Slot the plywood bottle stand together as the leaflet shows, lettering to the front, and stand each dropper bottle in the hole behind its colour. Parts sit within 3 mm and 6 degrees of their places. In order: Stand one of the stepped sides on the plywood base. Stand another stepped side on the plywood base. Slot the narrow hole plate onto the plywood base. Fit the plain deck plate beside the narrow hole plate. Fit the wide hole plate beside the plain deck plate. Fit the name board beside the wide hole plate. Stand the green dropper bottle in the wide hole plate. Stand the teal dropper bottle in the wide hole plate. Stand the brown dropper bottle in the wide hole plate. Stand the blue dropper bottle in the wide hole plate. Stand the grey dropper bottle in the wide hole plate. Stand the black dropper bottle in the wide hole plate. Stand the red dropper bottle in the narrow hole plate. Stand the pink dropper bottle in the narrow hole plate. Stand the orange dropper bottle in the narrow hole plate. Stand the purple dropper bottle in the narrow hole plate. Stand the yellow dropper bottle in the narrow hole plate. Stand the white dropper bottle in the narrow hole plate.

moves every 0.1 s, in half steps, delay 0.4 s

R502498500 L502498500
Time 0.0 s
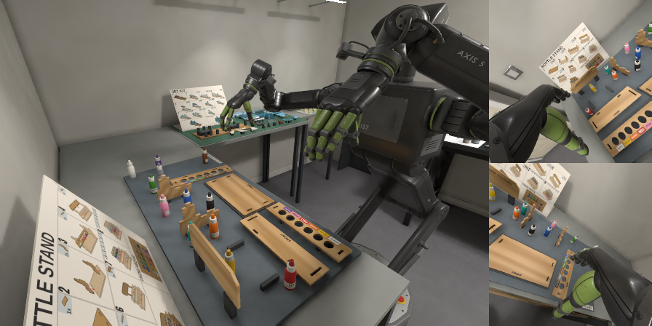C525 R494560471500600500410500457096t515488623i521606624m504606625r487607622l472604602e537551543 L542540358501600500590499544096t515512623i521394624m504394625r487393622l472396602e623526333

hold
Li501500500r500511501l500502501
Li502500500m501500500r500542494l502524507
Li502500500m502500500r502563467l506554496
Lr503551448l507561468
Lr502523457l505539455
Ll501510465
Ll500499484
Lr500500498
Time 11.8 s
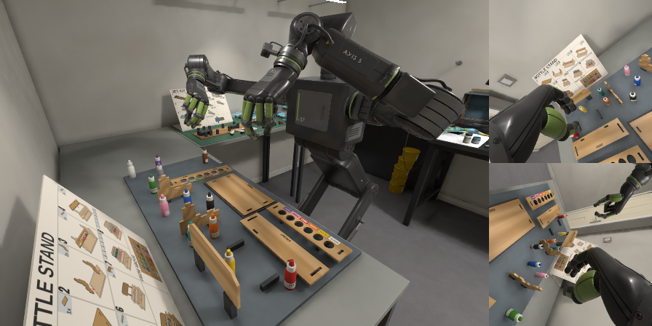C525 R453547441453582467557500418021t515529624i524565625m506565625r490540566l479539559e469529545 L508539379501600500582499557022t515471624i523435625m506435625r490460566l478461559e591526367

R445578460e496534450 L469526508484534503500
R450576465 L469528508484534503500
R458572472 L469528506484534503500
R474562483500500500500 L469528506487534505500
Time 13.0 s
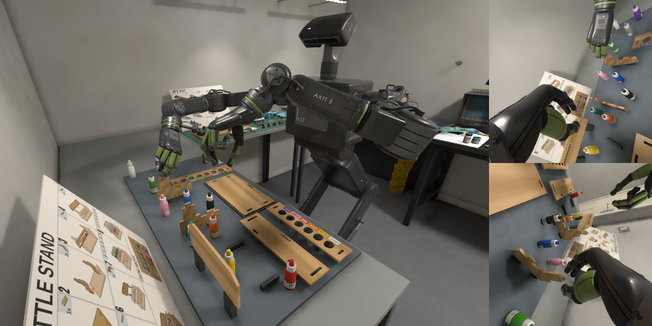C525 R430584426453582467557500418021t515529624i524565625m506565625r490540566l479539559e468547527 L484559382486596474599511490022t515471624i523435625m506435625r490460566l478461559e583538368

L469526506486534503500
L471526506485534505500
L470530504484534503500
L470530504484534503500
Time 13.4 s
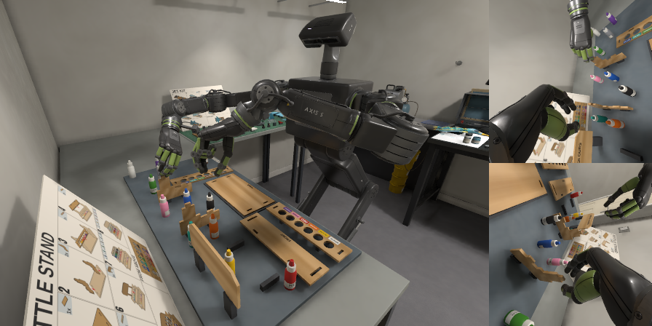C525 R430584426453582468557500418021t515529624i524565625m506565625r490540566l479539559e468548527 L476566382477592468593511465022t515471624i523435625m506435625r490460566l478461559e580541369

L473530505484534503500
L476536505484534503500
L478538504487532505500
L484542501490524502500
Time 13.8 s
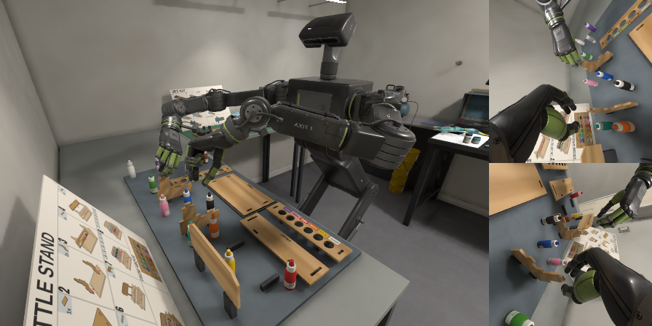C525 R430584426453582467557500418021t515529624i524565625m506565625r490540566l479539559e468547527 L470571383468588466582508444022t515471624i523435625m506435625r490460566l478461559e576544372

L492538502492514502500
L498524500496506501500
hold
hold
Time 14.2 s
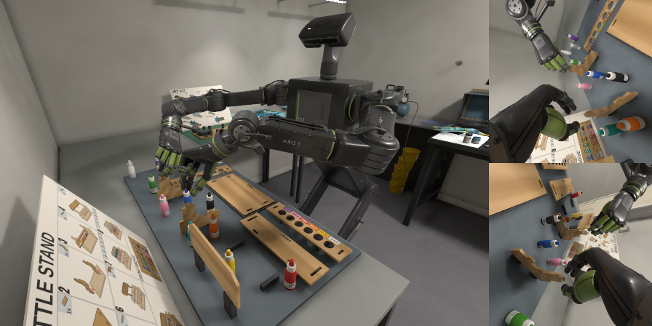C525 R430584426453582467557500418021t515529624i524565625m506565625r490540566l479539559e468547527 L463579384458584466565502424022t515471624i523435625m506435625r490460566l478461559e571549375

hold
hold
R502512498498500500500 L500512502
R501526496 L500528502500500502500
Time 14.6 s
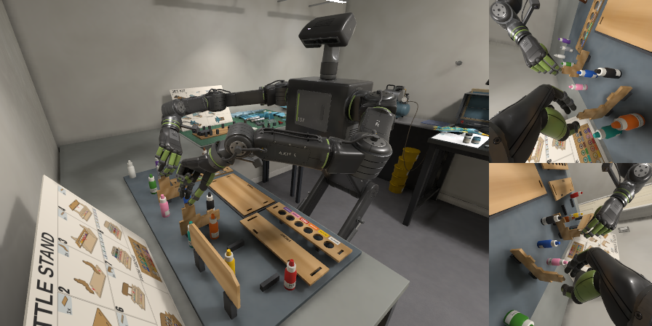C525 R430584426453582467557500418021t515529624i524565625m506565625r490540566l479539559e468547527 L461586384454582467558499418022t515471624i523435625m506435625r490460566l478461559e570552376

R502534498 L500536502
R502534500 L502532500
R504532501498500500500 L502532502
R505530503t500505500i500496500m500495500 L502532502t500495500i500504500m500504500
R502520502 L502522502
